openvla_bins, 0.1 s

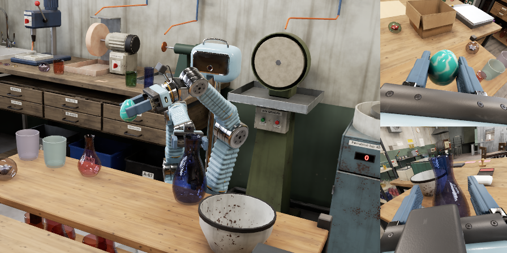R 1 56 1436, 8 16 -98, -100 -4 -9, 82. L -184 -50 1382, -87 39 -29, -42 -29 86, 46. Camera 1530, 6 -95 -30

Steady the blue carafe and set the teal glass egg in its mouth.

128 129 121 128 128 128 222 128 128 128 128 128 128 99
